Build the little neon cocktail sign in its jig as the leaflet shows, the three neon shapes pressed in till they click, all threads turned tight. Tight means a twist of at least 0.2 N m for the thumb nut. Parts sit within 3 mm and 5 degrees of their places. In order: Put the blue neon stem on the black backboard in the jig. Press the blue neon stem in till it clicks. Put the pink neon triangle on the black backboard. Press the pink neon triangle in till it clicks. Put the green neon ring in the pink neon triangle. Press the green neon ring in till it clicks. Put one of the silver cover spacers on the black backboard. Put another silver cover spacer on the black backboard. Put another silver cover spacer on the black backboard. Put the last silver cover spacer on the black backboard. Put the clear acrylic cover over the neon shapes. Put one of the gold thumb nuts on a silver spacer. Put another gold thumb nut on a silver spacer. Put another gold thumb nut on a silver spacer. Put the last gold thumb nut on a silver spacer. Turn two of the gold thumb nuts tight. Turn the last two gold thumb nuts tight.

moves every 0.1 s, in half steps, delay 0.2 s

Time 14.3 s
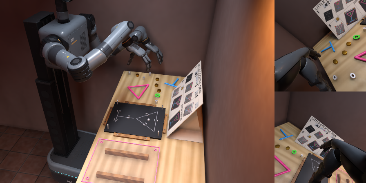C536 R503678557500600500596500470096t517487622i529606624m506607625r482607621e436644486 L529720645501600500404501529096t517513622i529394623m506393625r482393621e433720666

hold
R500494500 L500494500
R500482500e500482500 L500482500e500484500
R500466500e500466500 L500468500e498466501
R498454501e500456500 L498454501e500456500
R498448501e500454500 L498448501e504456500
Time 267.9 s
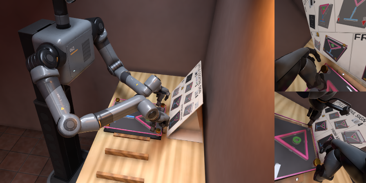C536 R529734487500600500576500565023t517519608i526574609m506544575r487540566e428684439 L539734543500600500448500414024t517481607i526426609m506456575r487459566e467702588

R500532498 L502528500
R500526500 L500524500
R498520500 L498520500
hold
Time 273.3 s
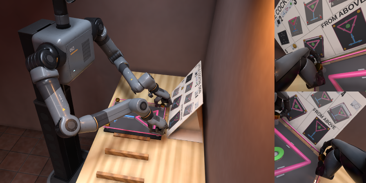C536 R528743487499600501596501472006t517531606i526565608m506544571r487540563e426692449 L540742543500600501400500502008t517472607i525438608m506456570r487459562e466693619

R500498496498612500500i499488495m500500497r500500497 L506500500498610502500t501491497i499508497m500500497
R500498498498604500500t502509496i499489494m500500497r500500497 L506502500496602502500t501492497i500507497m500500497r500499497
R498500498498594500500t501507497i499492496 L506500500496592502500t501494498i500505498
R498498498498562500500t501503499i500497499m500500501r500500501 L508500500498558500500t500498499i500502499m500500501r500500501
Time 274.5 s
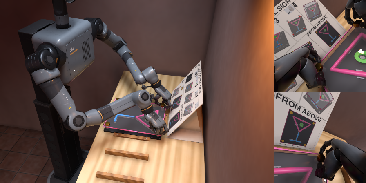C536 R527743487500600499581500442013t517527608i526569609m506544568r487540560e429695460 L540742543499600499406499535014t517476607i526434608m506456567r487459560e471684630

R500502500502386500500 L498498500502386500500
R500502498502394500500t500505500i499496500m500500507r500500506 L496498498502390500500t500495500i499504501m500500508r500501507
R502502496504404500500 L496500496504400500500e508524388
R502502496504416502500i500496500 L498500496504414500500
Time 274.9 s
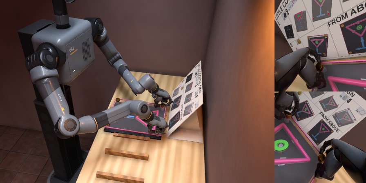C536 R528742487500600499595500530013t517526607i526569608m506543570r487540562e427682436 L539742543500600499416499446015t517476607i526433608m506457569r487459561e465701603

R502502496502448500500t500499500i500499500 L498500498504446500500t500497500i500499500
R500502498502486500500t501504498i500495498m500500498r500500498 L496500500502484500500t500502500i500501499
R498502498500532502500t501509496i499490495m500500497r500500497 L498500502500530500500t501498499i500506498m500500499r500500499
R498502500500568502500t501510496i499489495 L500500502500566500500t501493497i499511495m500500497r500500497
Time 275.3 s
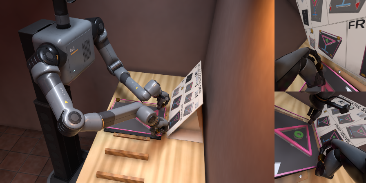C536 R529742486501600500576500565009t518529607i526567608m506544575r487540566e434671431 L539742543500600500444500417011t517472607i526434609m506456575r487460567e466702590

R498500500500588500500t501511496i499488495m500500497r500500497 L502500500500588500500t502488496i499513494e498482598
R500498500500602500500i499489496m500500497r500500497 L502500500498602500500m500500497r500500497
R500498498500610498500m500500497 L502500500498610500500t502488496i499512495m500500497r500500497
R500498498498614498500m500500497r500500497e501562588 L502500498498612500500t502488496m500500497r500500497e512440610
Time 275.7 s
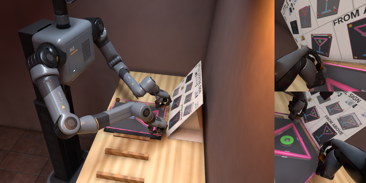C536 R528743487499600500598501521006t516531606i526565607m506544571r487540562e428680436 L540742543500600501411500454009t517472607i525437608m506456572r487460564e465700603

R500498498498616500500m500500497 L502500498498612500500t502489496m500500497r500500497
R500498498498614500500 L504500498498612502500t502490496i499511495m500500497r500500497
R500498498498610500500m500500497r500501498e548512602 L502502496498608502500t502491497i499510496m500500497e554404564
R500498498498602500500t502509496i499490496m500500497 L502502496496600502500t502492497i499509497m500500497r500499498
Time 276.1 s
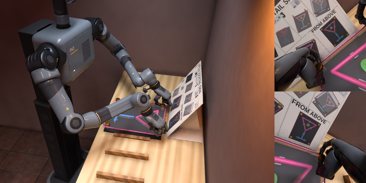C536 R528743487500600501581501441006t516531607i526565608m506544567r487540559e427694454 L540742543500600501406500535008t517472607i525437608m506456568r487460560e468689625

R500498500498588500500t502507497i499492497m500500498 L502502498496590502500t501494498i499506498
R498498500498554500500t501503499i500498499m500500501r500499501 L502500498498556500500t501498499i500502499m500500501r500500501
R498498498498514500500t500499500i500501500m500500502 L502500500498514500500t500501500i500500499
R496498498500466500500i500501500 L500502498500466502500i500499500
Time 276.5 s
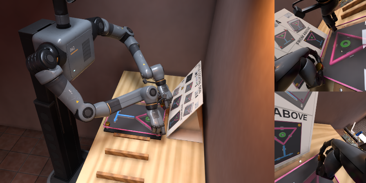C536 R528743488500600500525500403007t516531607i526565608m506544564r487541557e437695474 L541742542500600500450500587009t517472607i525437608m506456565r487459558e481668634

R498500496502426500500t500499500i500502500e461512423 L498502498502426502500t499502500i500499500
R498500496502402500500t500498500i500502500 L498500498500402500500t500503500i500498500
R498500496500392500500t499497500i500503499 L498500498500392498500t500504500i500496500
R500502496500386500500e456478394 L500500500502388498500
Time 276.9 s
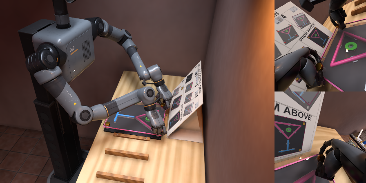C536 R528743487500600500553500415011t517528607i526567609m506544566r487540559e435695470 L540742543499600500426499567012t516474607i526435608m506456567r487460559e478673634

R500502500502384500500t500499500i500501500 L500500502502384498500t500501500i500497500
R500500502502384500500t501498500m500500502r500500502 L498500502502384498500i500499500
R500500502502384500500t501499500i500501501m500500505r500500504e506432410 L498498500502386500500t501500500i500499501m500500505r500500504e495554384
R500502500504392500500t501504501i500496501m500500508r500500508 L498498498504392500500t501496501i500504501m500500508r500500507
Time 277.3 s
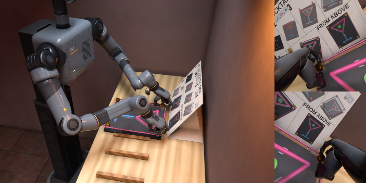C536 R528743486499600499598500481014t516526607i526569608m506544566r487540559e426691448 L540742543499600499400499491017t516477607i526432608m506456567r487460559e466693620

R500502498504402500500 L498498496504402500500
R500502498502416500500 L498498496502416500500t500496500i499505500
R500502498502448500500t500499500i500500501 L498500498502450500500t500497500i500499500
R496502500502488500500t500502498i500495498m500500499r500500499 L498500500502488500500i500499500
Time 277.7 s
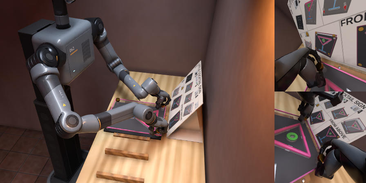C536 R529742486500600499585500553010t518529608i526567609m506544574r487540566e431676433 L539742543500600499433499426012t517474608i526434609m506456574r487460566e465702597

R494504502502534502500t500507496i499490495m500500497r500500497 L498500500502534500500t500502500i500501500e504494540
R494502502500568502500t501511495i499487494 L500500502500568500500t501498498i500507498m500500498r500500499
R494500502500588500500i499489495m500500497r500500497 L502500502498588500500t501492496i499512495m500500497r500500497
R496500502500602498500t503511496i499488495m500500497r500500497 L502500500498602500500t501487495i499513494e498468612
